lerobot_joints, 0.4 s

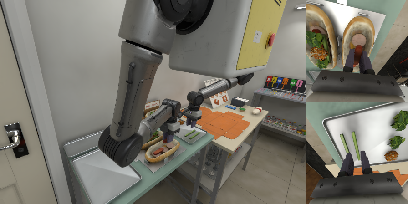R joints 11 55 -71 120 28 -70 -22, 221 -256 75, 0 0 -100, 100 0 0, 22. L joints 10 13 -74 107 14 -97 -15, 202 -23 82, 0 0 -100, -100 0 0, 17. Torso joints 606. Camera -201 462 514, 69 -63 -35, -66 -75 4
{"right_j1.pos": 10.7, "right_j2.pos": 55.4, "right_j3.pos": -70.6, "right_j4.pos": 119.7, "right_j5.pos": 27.9, "right_j6.pos": -70.2, "right_j7.pos": -22.3, "right_grip.pos": 23, "left_j1.pos": 10.1, "left_j2.pos": 13.3, "left_j3.pos": -74.0, "left_j4.pos": 106.6, "left_j5.pos": 13.6, "left_j6.pos": -96.5, "left_j7.pos": -14.5, "left_grip.pos": 19, "t1.pos": 605.6}

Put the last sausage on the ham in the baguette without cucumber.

{"right_j1.pos": 10.4, "right_j2.pos": 55.9, "right_j3.pos": -70.6, "right_j4.pos": 119.5, "right_j5.pos": 27.9, "right_j6.pos": -69.5, "right_j7.pos": -22.5, "right_grip.pos": 20, "left_j1.pos": 10.0, "left_j2.pos": 12.7, "left_j3.pos": -74.2, "left_j4.pos": 106.2, "left_j5.pos": 13.3, "left_j6.pos": -96.6, "left_j7.pos": -14.3, "left_grip.pos": 16, "t1.pos": 605.6}
